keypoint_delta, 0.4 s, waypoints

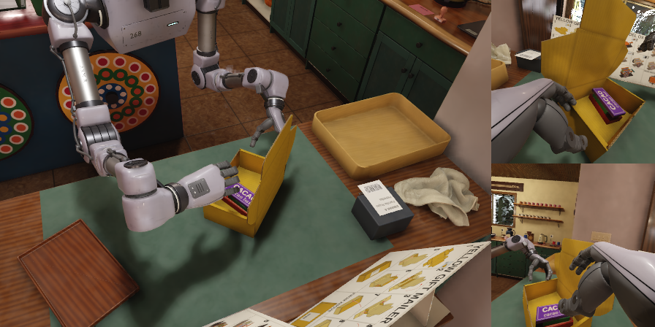R -38 672 598, 24 71 66, 85 -49 21, 57, tips 15 11 124, 24 83 126, 5 83 126, -14 83 121, -36 83 110. L 92 805 839, -53 68 -50, -71 -5 70, 59, tips 15 -11 124, 24 -87 125, 5 -83 126, -14 -83 122, -36 -83 109. Base. Camera 888, 4 72 69, 100 -5 0

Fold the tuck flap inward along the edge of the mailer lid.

R485501521517534435512527468t500500500i500500500m500501500r500500500l500501500 L499506500501498500495501507t499500501i499510500m500493502r500500500l500500499
